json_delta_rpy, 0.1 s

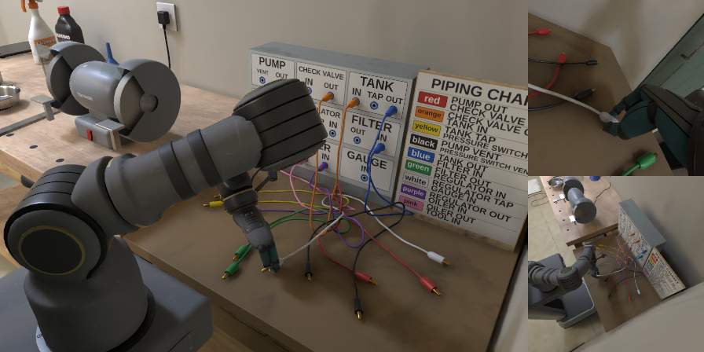R 358 -75 18, 17 -21 -96, -64 -77 6, 2, tips 13 29 105, 15 49 105, 6 38 53. Base. Camera -118 -407 550, 69 51 -51, 59 -81 -1

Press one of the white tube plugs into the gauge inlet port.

{"arm": {"rotation": {"roll": 0.2, "pitch": 0.0, "yaw": 0.0}, "grip": 0.00}}
